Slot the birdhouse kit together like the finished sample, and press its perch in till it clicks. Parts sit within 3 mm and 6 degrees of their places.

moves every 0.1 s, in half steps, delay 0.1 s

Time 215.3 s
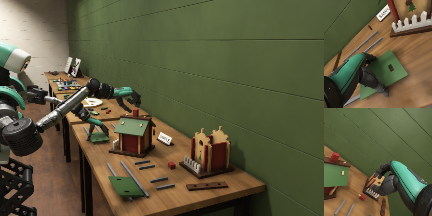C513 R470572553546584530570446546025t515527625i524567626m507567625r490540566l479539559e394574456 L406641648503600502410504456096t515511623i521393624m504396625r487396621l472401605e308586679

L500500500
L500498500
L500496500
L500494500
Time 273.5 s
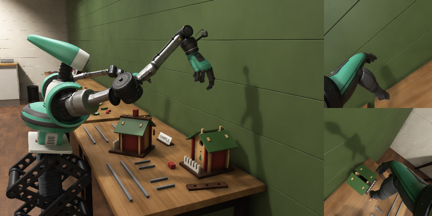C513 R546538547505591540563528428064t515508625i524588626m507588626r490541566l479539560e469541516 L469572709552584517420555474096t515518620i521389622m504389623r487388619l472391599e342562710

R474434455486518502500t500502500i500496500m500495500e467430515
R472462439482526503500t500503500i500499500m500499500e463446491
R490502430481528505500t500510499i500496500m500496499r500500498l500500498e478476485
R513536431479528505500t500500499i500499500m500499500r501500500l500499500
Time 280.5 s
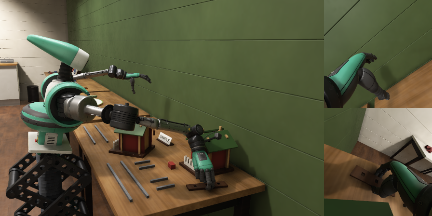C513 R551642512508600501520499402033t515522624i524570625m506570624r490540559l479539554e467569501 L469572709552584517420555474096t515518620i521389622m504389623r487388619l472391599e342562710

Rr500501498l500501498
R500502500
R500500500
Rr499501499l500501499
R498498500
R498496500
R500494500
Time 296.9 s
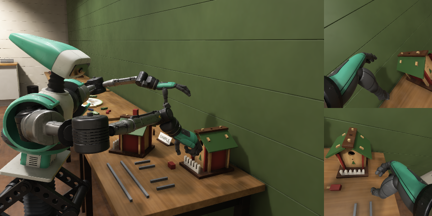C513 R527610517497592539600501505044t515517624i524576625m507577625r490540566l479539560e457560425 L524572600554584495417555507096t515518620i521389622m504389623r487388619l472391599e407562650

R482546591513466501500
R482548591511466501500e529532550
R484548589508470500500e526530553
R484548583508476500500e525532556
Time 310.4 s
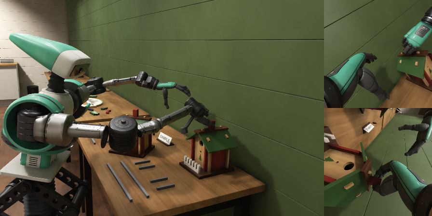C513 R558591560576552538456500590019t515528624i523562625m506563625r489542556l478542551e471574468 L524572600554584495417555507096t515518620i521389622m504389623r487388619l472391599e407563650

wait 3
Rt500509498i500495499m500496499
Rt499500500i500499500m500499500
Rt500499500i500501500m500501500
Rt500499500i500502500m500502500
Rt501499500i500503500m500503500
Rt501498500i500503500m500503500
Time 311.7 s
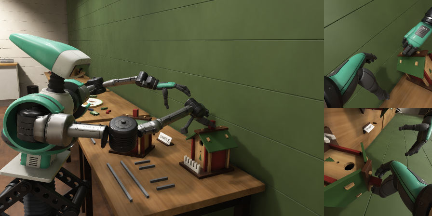C513 R558591560576553538456500590036t515520625i524572626m506572625r490541558l478541553e471574468 L524572600554584495417555507096t515518620i521389622m504389623r487388619l472391599e407563650

Rr500500503l501498505
Rr500500502l501499504
Rl501499503
Rr500500502
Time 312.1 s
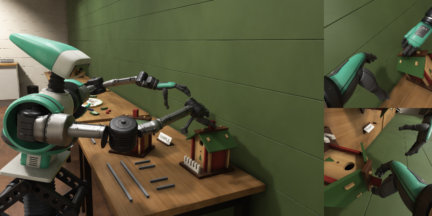C513 R558591560576553538456500590038t515520625i524573626m506573625r490541563l478539558e471574468 L524572600554584495417555507096t515518620i521389622m504389623r487388619l472391599e407563650

Rr500500502l500500501
hold
R500490498
R500476498
R497460497e501472498
R496446493
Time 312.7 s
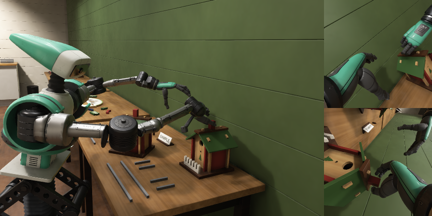C513 R558589560576553538456500590038t515520625i524573626m506573625r490541565l478539559e471573468 L524572600554584495416555507096t515518620i521389622m504389623r487388619l472391599e407563650

R494444475505506503500
R487456450513516509500
R483472434516522512500
R481484435518524514500
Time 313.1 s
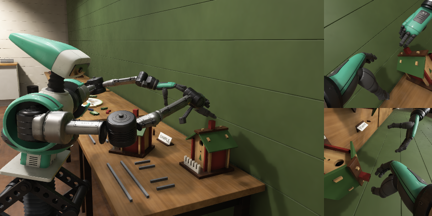C513 R556578554577553535461496592038t515520625i524573626m506573625r490541565l478539559e471568460 L524572600554584495417555507096t515518620i521389622m504389623r487388619l472391599e407562650

R483492440520524513500e481494420
R483496442520524513500
R484498444518524512500
R485500448516524512500
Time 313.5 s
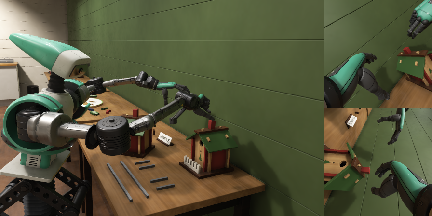C513 R553576540577557529480479596038t515520625i524573626m506573625r490541565l478539559e467567443 L524573600554584495416555507096t515518620i521389622m504389623r487388619l472391599e407563650

R489502457515520511500
R492500469510514508500
R496502483506508507500
R499500494
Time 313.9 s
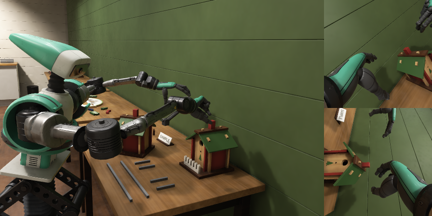C513 R550577531577560523496468595038t515520625i524573626m506573625r490541565l478539559e462566433 L524572600554584495417555507096t515518620i521389622m504389623r487388619l472391599e407563650

hold
hold
B500499501
B500495509
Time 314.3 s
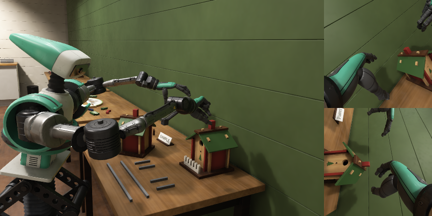C513 R550577530576561523497467594038t515520625i524573626m506573625r490541565l478539559e462566432 L524572600554584495417555507096t515518620i521389622m504389623r487388619l472391599e407563650

B501488523
B502479540
B502472553
B503467562
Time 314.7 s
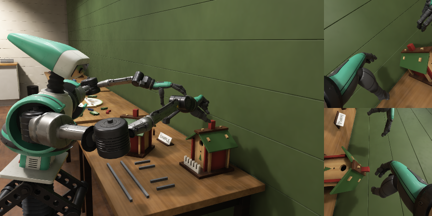C513 R550577539574561529489468594038t515520625i524573626m506573625r490541565l478539559e468566433 L517573606555584500416555500096t515518620i521389622m504389623r487388619l472391599e399563646

B503465567
B503465568
R500500500 B503468563
B503472553
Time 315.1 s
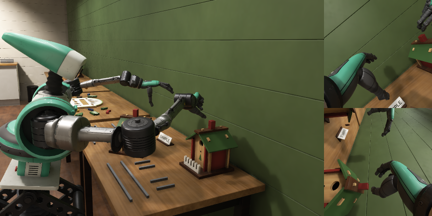C513 R546577557567561544471467590038t515520625i524573626m506573625r490541565l478539559e487566438 L501572617554584511418555483096t515518620i521389622m504389623r487388619l472391599e377563633

B502479540
B501487525
hold
hold
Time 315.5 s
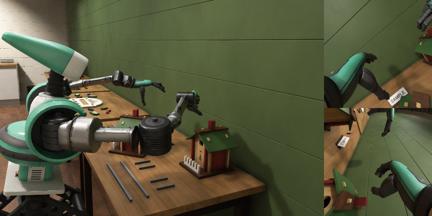C513 R543577566562561550462467586038t515520625i524573626m506573625r490541565l478539559e498566442 L492572621552584517420555475096t515518620i521389622m504389623r487388619l472391599e364563623

hold
hold
hold
hold
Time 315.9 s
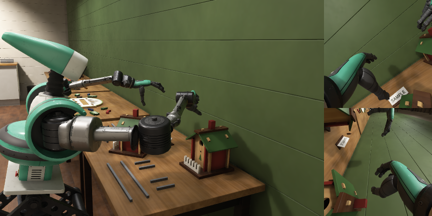C513 R542577567562561550462467586038t515520625i524573626m506573625r490541565l478539559e498566442 L491572621552584516420555475096t515518620i521389622m504389623r487388619l472391599e364563623

hold
hold
hold
Lt500499501i501501501r500504501
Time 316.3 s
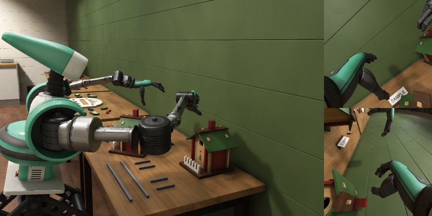C513 R542577566562561550462467586038t515520625i524573626m506573625r490541565l478539559e498566442 L491572621552584516420555475096t515518620i521389622m504389623r487388619l472391599e364563622

Lt500497502i502503502m501502501r500525502l501513506
Lt500496502i502504502m502504502r501561483l504545506
Lt501495502i502505502m502505502r502565457l507566483
Li501503501r502542451l506554458
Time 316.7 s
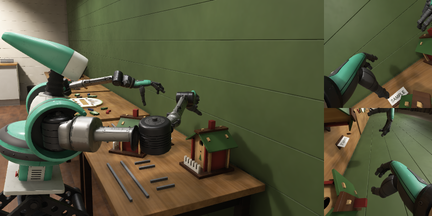C513 R542577566562561550462467586038t515520625i524573626m506573625r490541565l478539559e498566442 L491572621552584516420555475096t515515622i523392623m505391624r488434613l474421607e364563622

Lm501502501r501513467l504525457
Lr501502488l500503477
Lr501500497l501500495
Lr501500498l500500498
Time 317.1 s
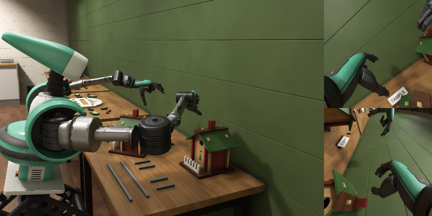C513 R542577566562561550462467586038t515520625i524573626m506573625r490541565l478539559e498566442 L491572621552584516420555475096t516512623i523394624m507394625r490460570l478461563e364563622

Lr500500496l501500497
R491496496500498498500t500503500i500499500m500499500 L500506508499498502500t499489501i500509501m500505500r500500496l500500497
R473490491499496494500t501508498i500496499m500497499l501500499 L500520525495494505500t499484501i500514501m500511500
R459486484497492486500t500503500i500498500m500499500l501500500 L501538543492486510500t500483501i500514501m500512500
R451484480492488477500t500499500m500499500 L500552562489480515500t500486500i500512500m500512500
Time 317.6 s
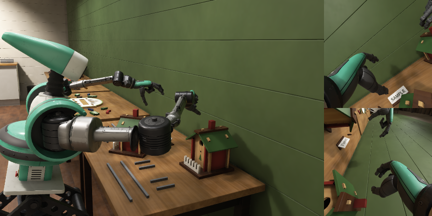C513 R540576565562560551460468586034t515523624i524572625m506572625r490541565l478539559e498565441 L492574623550585516420553472087t515503624i523403625m507399625r490460566l479461560e365563623

R451484480489484472500l500500501 L500560572488476518500t500486500i500512500m500512500
R454486481489482472500t500499500 L501564576487474520500t500487500i500511500m500512500
R456486482491480471500 L503564576485472522500t500488500i500512500m500512500
R457486484490480470500e494486477 L503566574485472522500t500496500i500510500m500512500
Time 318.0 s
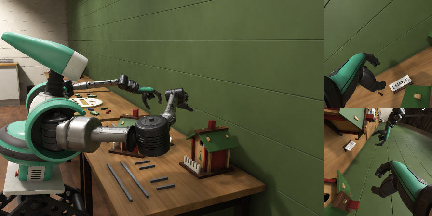C513 R530572561567551554446483582034t515522624i524571626m506572625r490541565l479539560e497563434 L491587638536592515420539455054t515485624i523418625m506415625r490460566l479461560e369563623

R459488484490482470500 L503566574487474520500t500499500i500505500m500511500e540496502
R461488483489482472500 L501568576487474520500t500499500i500503500m500505500
R459486484489480472500 L502566578487474520500t500498500m500503500
R461488483490480470500 L501574576487474520500t500501500
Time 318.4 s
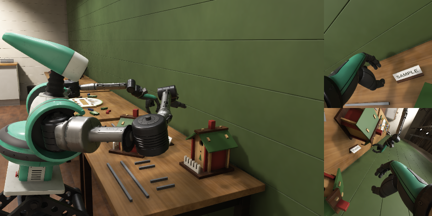C513 R521569558569539561433503574034t515522624i524571626m506572625r490541565l478539560e495561429 L491602654518598509426520436038t515481624i523427625m506428625r490460566l479461560e379563624

R463488483490482470500 L503576574488476518500t500496499i500503499m500503499r500500499l500500499
R464488482491482471500 L501576568490478517500t500501500i500501500m499500500r499500500l500500499
R463490485491482471500 L500568556493484512500t500496500i500502500m500502500r500500499
R463490485488482470500 L501552535498492507500t500493499i500503499m500503499r500499498l500499498
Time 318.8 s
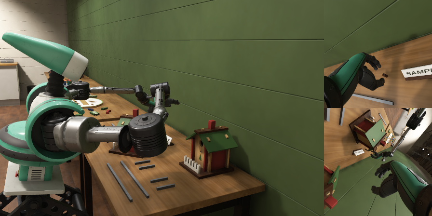C513 R513566554567528568426524563034t515522624i524571626m506572625r490541565l478539560e494560425 L490619670503600501437503422034t515478624i523430625m506429625r490460566l479461559e392566623

R463488485488482470500 L501534518500496502500t500500501i500499500m500499500r500500501l500500501
R463486485491482471500 L500514506t500501500r500500501
R465488484491482471500e492486486 Lt500503501l500500501
R465488484490482470500
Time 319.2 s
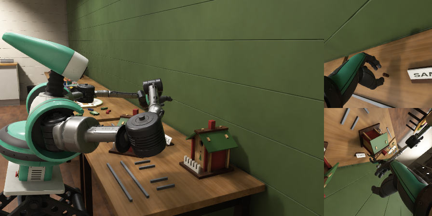C513 R505564551563519576426545550034t515522624i524571626m506572625r490541565l478539560e492559423 L490627675500600499441500420032t515477624i523430625m506429625r490460566l478461559e398569621

R465488484488480470500
R465488484489480472500
R467488484491482471500
R467488484490482470500
